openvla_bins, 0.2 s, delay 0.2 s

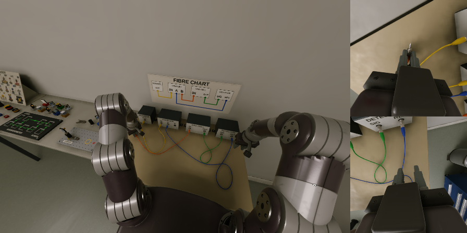R 367 173 675, 5 55 83, 97 18 -17, 30. L -290 130 851, -15 56 81, 76 -46 46, 11. Base. Camera 1611, 0 -71 -71

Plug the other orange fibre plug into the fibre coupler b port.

128 128 128 128 128 128 81 163 122 122 129 148 149 0 128 128 128
